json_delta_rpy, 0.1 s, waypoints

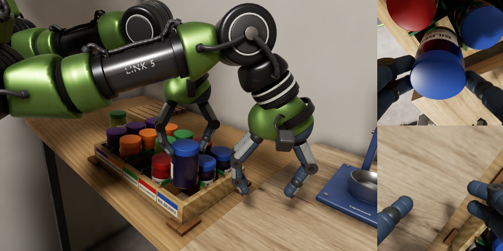R 341 -460 141, 0 0 -100, -58 81 0, 56, tips 0 -37 146, 12 36 146, -12 36 146. L 325 -291 152, -9 -14 -99, 82 -57 0, 47, tips 0 31 145, 12 -33 147, -12 -32 146. Base. Camera -4 -600 380, 68 63 -38, 70 -72 5

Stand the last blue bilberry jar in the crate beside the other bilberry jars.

{"right": {"position": {"x": -0.1, "y": 0.1, "z": 0.1}, "rotation": {"roll": -0.1, "pitch": 0.1, "yaw": 0.0}, "thumb": {"thumb_x": 0.0, "thumb_y": 0.1, "thumb_z": -0.4}, "index": {"index_x": 0.0, "index_y": 0.6, "index_z": 0.0}, "middle": {"middle_x": 0.0, "middle_y": 0.4, "middle_z": 0.0}}, "left": {"position": {"x": -1.7, "y": 0.8, "z": -4.2}, "rotation": {"roll": -0.2, "pitch": -0.1, "yaw": 0.0}, "grip": 0.25, "thumb": {"thumb_x": 0.0, "thumb_y": -27.1, "thumb_z": -9.0}, "index": {"index_x": 0.0, "index_y": 24.9, "index_z": -7.0}, "middle": {"middle_x": 0.0, "middle_y": 23.9, "middle_z": -6.5}}, "base": {"forward": -0.1, "left": -0.6, "turn_left": 0.0}}
